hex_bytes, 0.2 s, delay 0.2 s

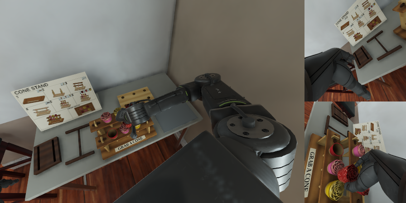R -129 530 292, 10 95 30, -97 3 24, 30, tips 13 10 105, 12 67 105, 5 37 58, -8 35 51, -18 34 47. L -471 512 -6, 0 100 0, 57 0 -82, 81, tips 13 10 103, 18 -89 104, 3 -89 105, -11 -90 102, -24 -88 86. Base. Head -34 52. Camera 774, 0 78 62, 100 0 0

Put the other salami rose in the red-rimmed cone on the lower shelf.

8CD94E89E7C57FB767D148008008008008008008008008008008008008008008007FB7FF802800800800000800800800800800800800800800800800800800800800800800800800800
